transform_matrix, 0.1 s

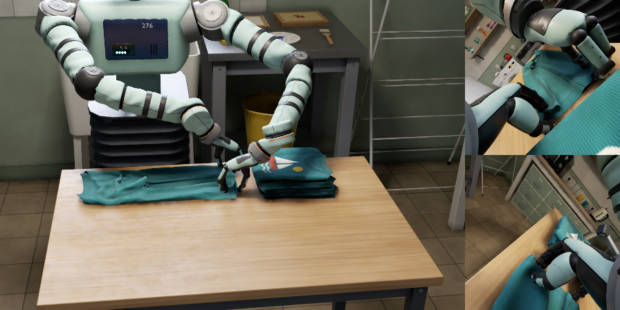R 382 249 15, 1 1 -100, 0 100 1, 15, tips 13 27 103, 17 53 104, 4 56 105. L 493 250 14, 0 -11 -99, 1 99 -11, 24, tips 13 -22 104, 17 -57 105, 3 -60 105. Base. Camera 2079 33 941, -88 12 -46, 12 99 2
right matrix: -1.000 0.003 0.005 0.382 0.003 1.000 0.007 0.249 -0.005 0.007 -1.000 0.015; gripper: 0.015; thumb: 0.013 0.027 0.103; index: 0.017 0.053 0.104; middle: 0.004 0.056 0.105
left matrix: -1.000 0.009 0.004 0.493 0.008 0.994 -0.106 0.250 -0.005 -0.106 -0.994 0.014; gripper: 0.024; thumb: 0.013 -0.022 0.104; index: 0.017 -0.057 0.105; middle: 0.003 -0.060 0.105
base: 0.000 0.000 0.000

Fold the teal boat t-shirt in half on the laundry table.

right matrix: -1.000 0.003 0.004 0.382 0.003 1.000 0.007 0.247 -0.004 0.007 -1.000 0.015; gripper: 0.000; thumb: 0.014 0.038 0.100; index: 0.017 0.047 0.102; middle: 0.004 0.053 0.103
left matrix: -1.000 0.008 0.003 0.493 0.008 0.994 -0.107 0.247 -0.004 -0.107 -0.994 0.012; gripper: 0.004; thumb: 0.014 -0.036 0.100; index: 0.017 -0.048 0.103; middle: 0.004 -0.055 0.104
